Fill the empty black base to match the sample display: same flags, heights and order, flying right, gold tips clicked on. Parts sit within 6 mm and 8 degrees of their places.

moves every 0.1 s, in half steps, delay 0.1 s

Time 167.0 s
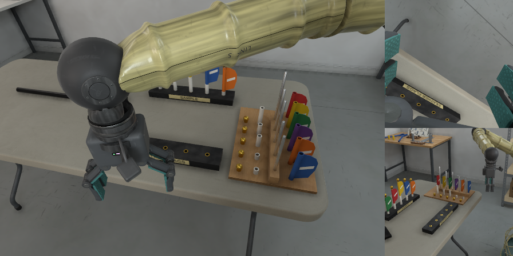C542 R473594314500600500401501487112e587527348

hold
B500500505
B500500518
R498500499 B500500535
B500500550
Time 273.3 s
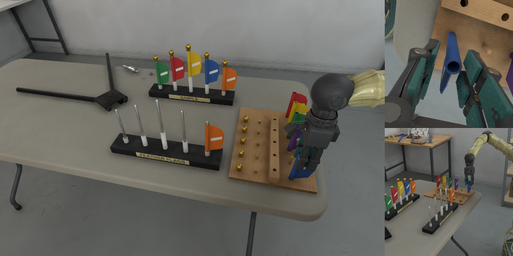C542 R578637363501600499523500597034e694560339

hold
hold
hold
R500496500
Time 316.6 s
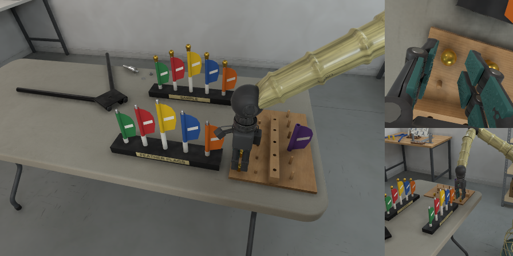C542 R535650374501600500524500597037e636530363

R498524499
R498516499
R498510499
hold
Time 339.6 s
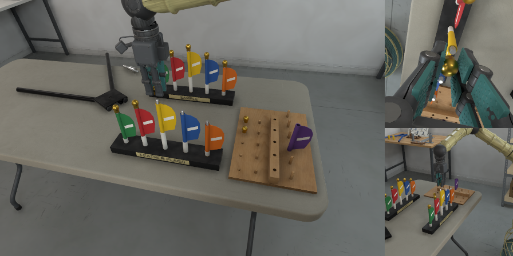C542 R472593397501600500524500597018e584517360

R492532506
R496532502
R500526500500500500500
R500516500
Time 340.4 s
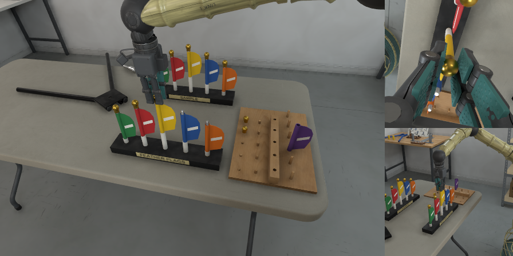C542 R471601398503600500524499597018e581520362

R500514500
R501522498
R501524498
hold
hold
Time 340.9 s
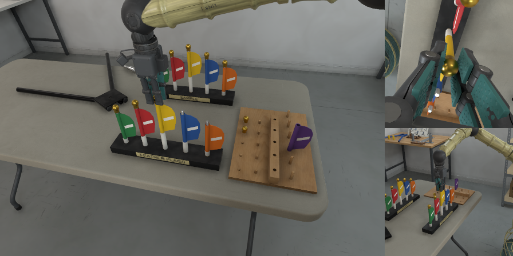C542 R471601398502600501524499597018e582520362

R500512503
R502502501500500500520
R502500501
hold
hold
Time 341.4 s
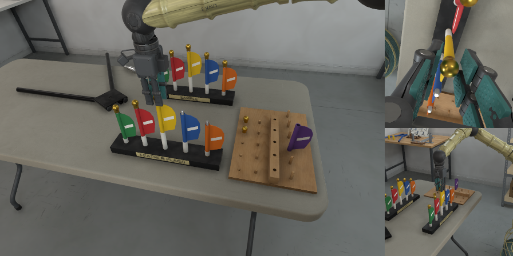C542 R471602398502600500524499597035e582520362

R498494499
R500476500
R503452500
R514428502e514468483
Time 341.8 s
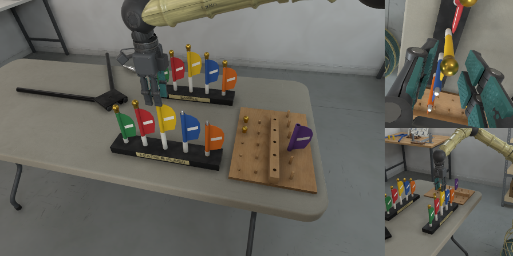C542 R471600398502600501524499597038e582520361

R530422508
R558448519
R583490527
R591528529
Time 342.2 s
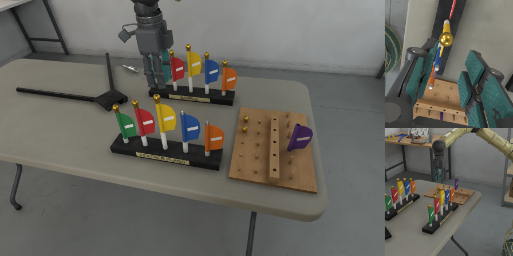C542 R478586400502600501524499597038e589514359

R585546527
R580556524
R580560524
R581562523499500502500
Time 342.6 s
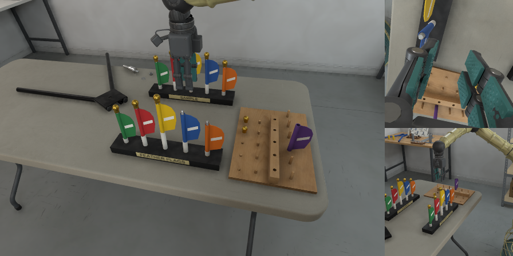C542 R496594406501600501524499597038e605517361

R578564523
R575564523
R575566523
R574564522
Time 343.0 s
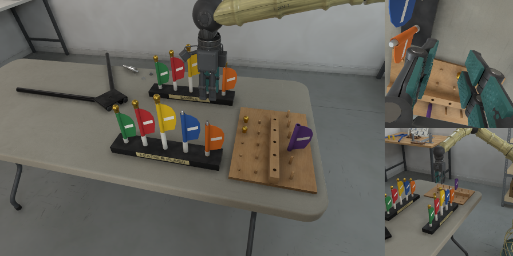C542 R513608411500600500524500597038e620524364

R574566522
R574566522
R574568522
R569570521
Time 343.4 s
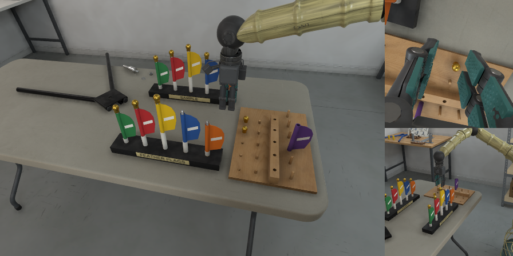C542 R529622416501600500524500597038e633531365

R564574518
R552580516
R540584511
R522568506500500500500
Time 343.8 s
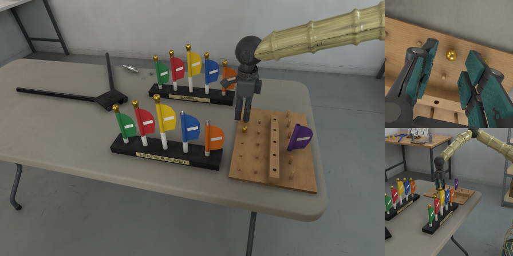C542 R543639420500600500524500597038e641539366

R509546502
R500518500
hold
hold
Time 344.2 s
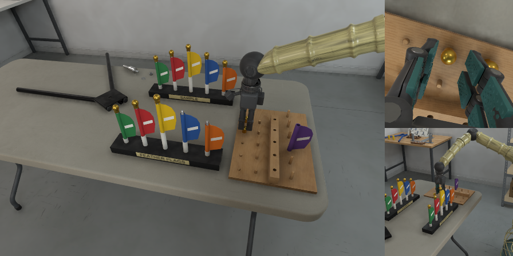C542 R546649421500600499524500597038e642544368

hold
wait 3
R497498500
hold
R498500499
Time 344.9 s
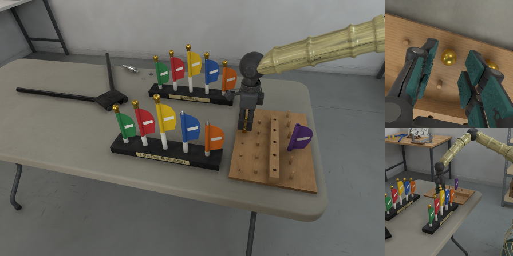C542 R546649421500600500524500597038e642544368

hold
R500502500
R498512499
R498524499
R500528500
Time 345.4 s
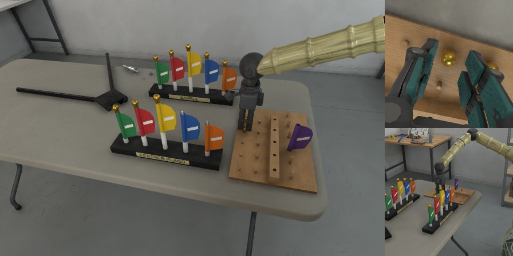C542 R546650421500600500524500597038e642544368

R500526500
R500518497
R500510497
hold
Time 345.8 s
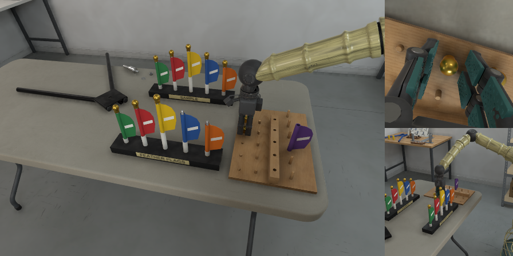C542 R546656420500600499524500597038e641546369

R500500500
R500498500500500500462
hold
hold
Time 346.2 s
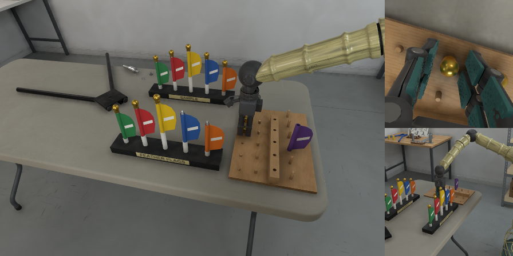C542 R546656420500600500524500597038e641546369

hold
R500496500
R500474500
R497448497
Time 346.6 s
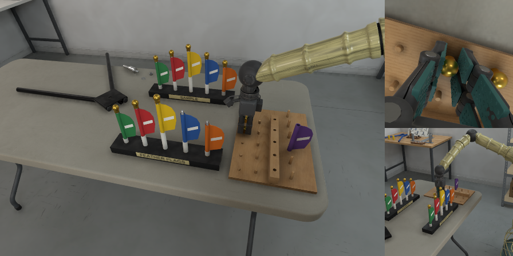C542 R546656420500600499524500597018e641546369

R488422492
R475406486
R456406477
R440418469
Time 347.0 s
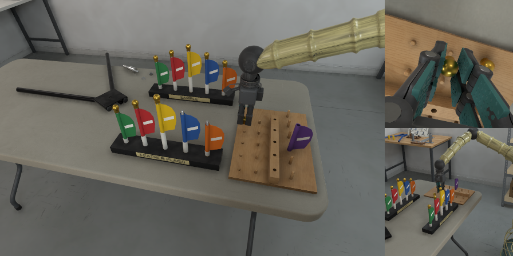C542 R543641419500600500524500597018e642540366

R428428464
R422436458
R421440457
R419442456
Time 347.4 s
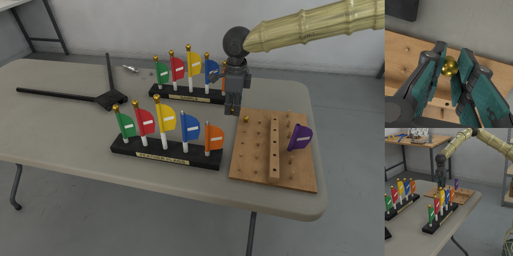C542 R529625412501600500524500597018e633531365

R421442457
R421442457
R421442457
R419442459
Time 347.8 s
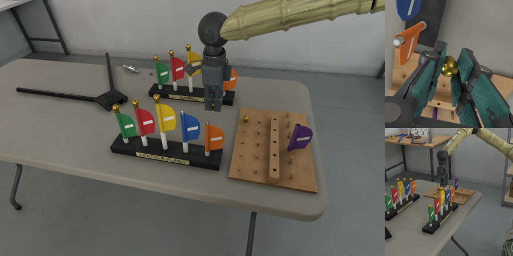C542 R512613403501600500524500597018e621524364

R421444457
R424450460
R443470468
R463492481
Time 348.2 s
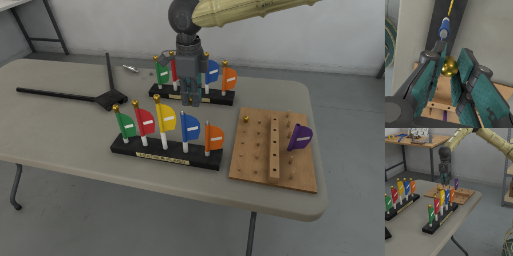C542 R496601394501600500524500597018e607517361

R485504492
hold
hold
R498498499
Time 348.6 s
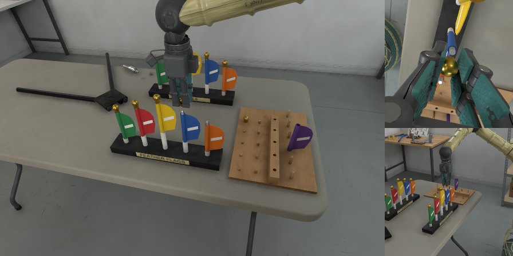C542 R491600392501600500524500597018e603517361

R497502500
R496512505
R493522508500500497500
R493532508
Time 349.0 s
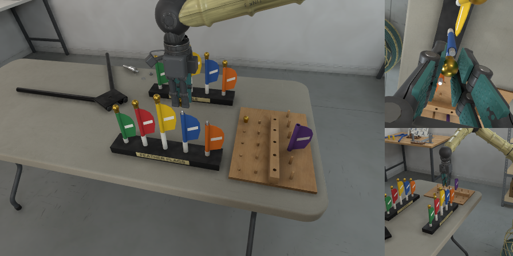C542 R490601392501600500524500597018e603517361

R496534502
R498526499
R498514499
R498508499
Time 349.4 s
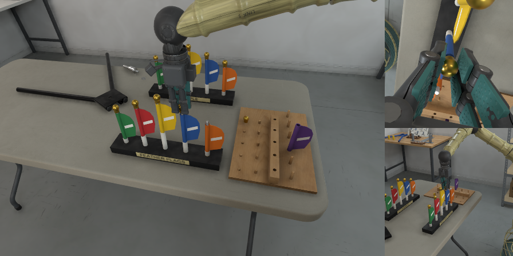C542 R489608393502600500524500597017e600519363

R501506498e498498499
R501506498e498498499
R500506500e498500499
hold
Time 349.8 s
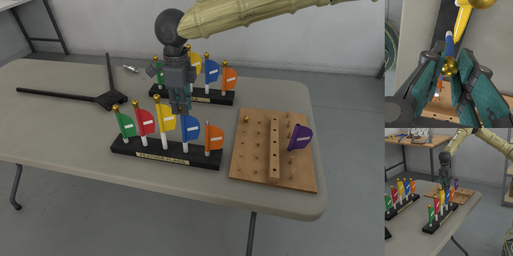C542 R489608393502600500524500597017e600519363

hold
R500514500
R500522500
R501524498
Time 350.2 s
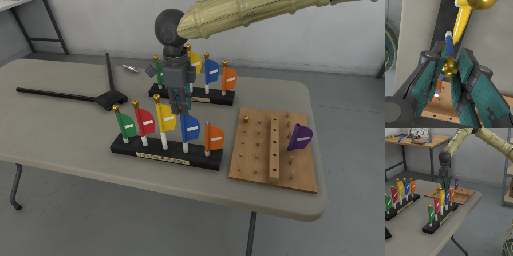C542 R489608393501600500524500597017e600519363

hold
hold
hold
R500510500
R500502500500500500520
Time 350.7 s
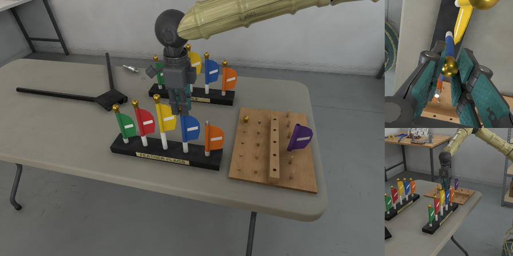C542 R489609393501600500524500597017e600519363

R500500500
hold
R500498500
R500494500
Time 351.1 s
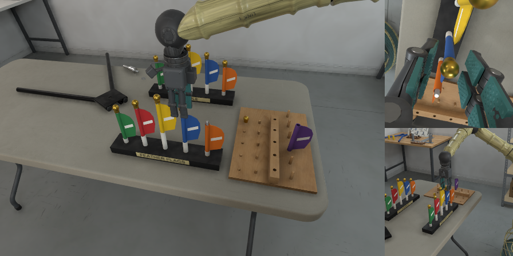C542 R490609393501600500524500597038e600519363

R500476500
R502452501
R510428506
R525420517
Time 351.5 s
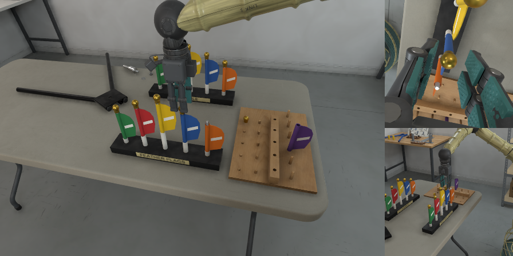C542 R490602393501600500524500597038e601518362

R551452536
R570496551
R575534554
R572552552
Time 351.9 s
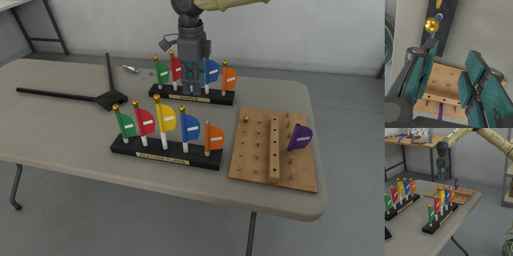C542 R501595402501600500524500597038e610516360

R567560548
R566564547
R564568545
R563568547
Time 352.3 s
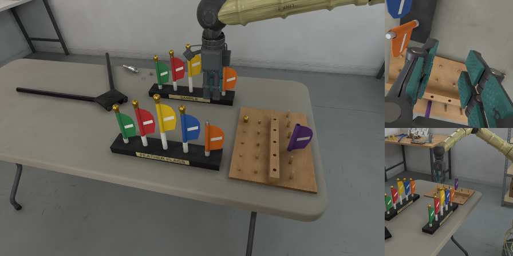C542 R516608412501600500524500597038e621523363

R560566544
R563570544
R561570543
R563570544
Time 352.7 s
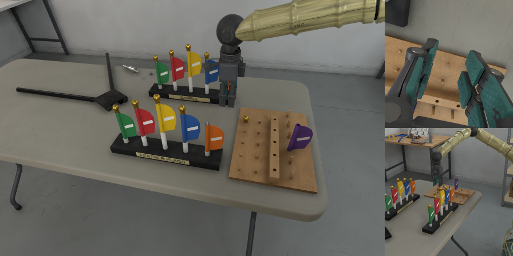C542 R530623422501600500524500597038e629532366

R560570544
R558568543
R558570540500500500500
R554568539
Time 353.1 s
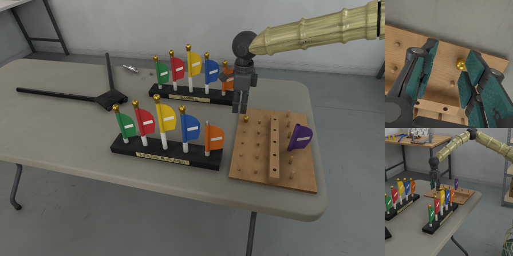C542 R542638431501600499524500597038e636541368

R539556526
R519538514
R506516505
R500504500
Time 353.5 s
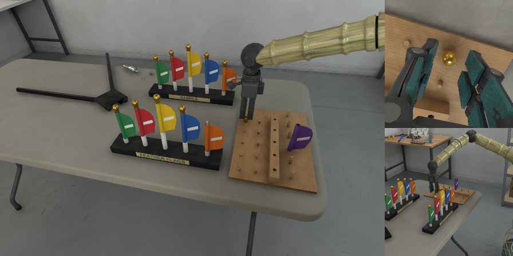C542 R550649436501600499524501597038e639547370

hold
hold
R500512500
R500524500
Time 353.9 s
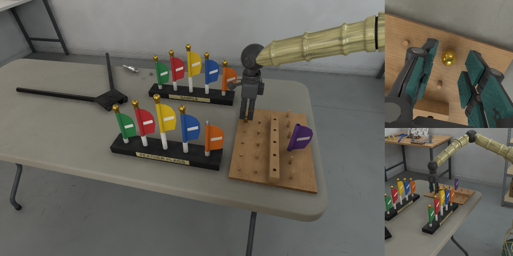C542 R550650436501600499524500597038e639548370

R498530499
R498526499
R500516497
R500508497
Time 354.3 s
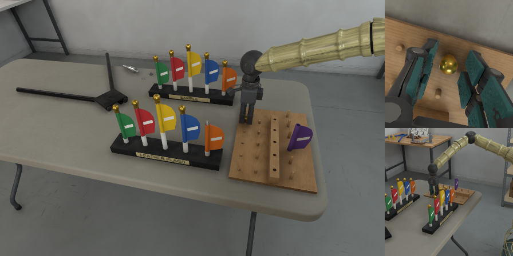C542 R550655436501600499524500597038e638550371

R500504500
hold
hold
R498498499500500500462
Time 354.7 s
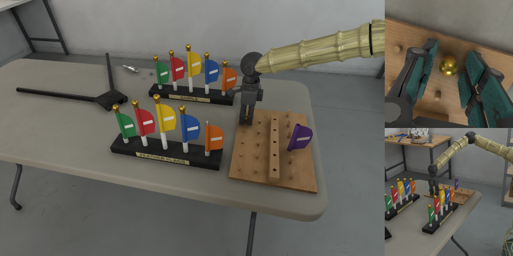C542 R550656436501600499524500597038e638551371

hold
hold
hold
hold
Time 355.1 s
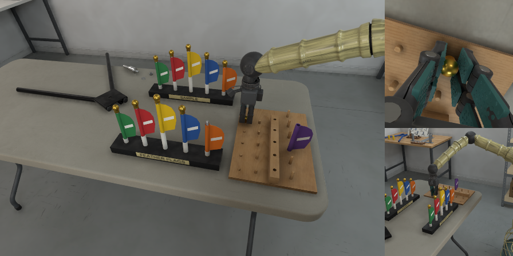C542 R550656436501600499524500597017e638551371

hold
R498496499
R498474499
R498448496
R492422488
R483410477500500500500
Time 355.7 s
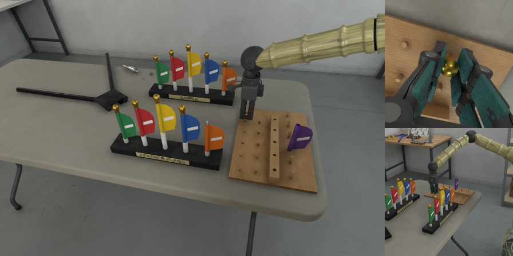C542 R549649436501600500524500597017e639548370

R469412462
R455424448
R447438436
R443446432
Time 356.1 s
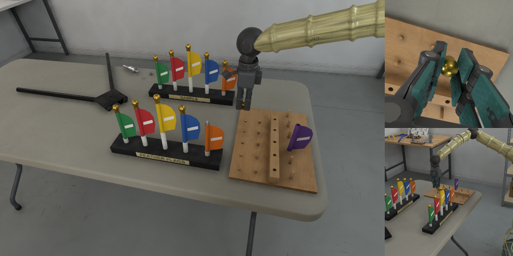C542 R542632427500600500524500597017e640540367

R443450429
R443452429
R440452426
R441452427
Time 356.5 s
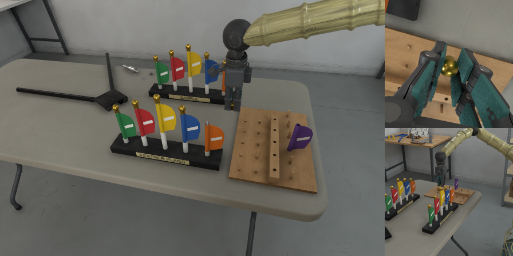C542 R530621412501600500524500597017e635531364

R441452427
R443452429
R443456429
R443460432
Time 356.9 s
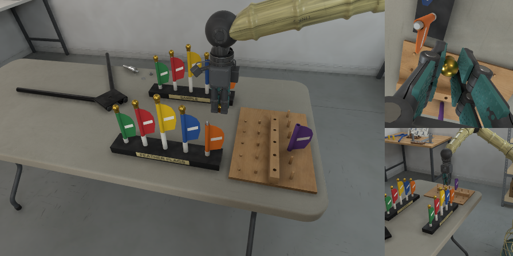C542 R518611396501600500524500597017e628523362

R458480450
R475498470
R489504488
hold
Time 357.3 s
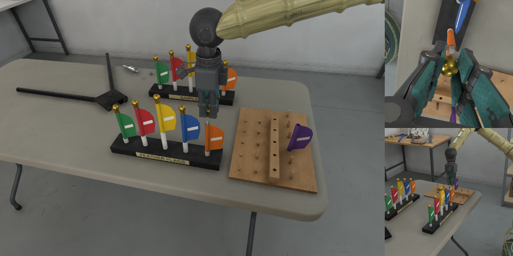C542 R510608387501600500524500597017e622518360

hold
hold
R496512505
R492524509501500498500
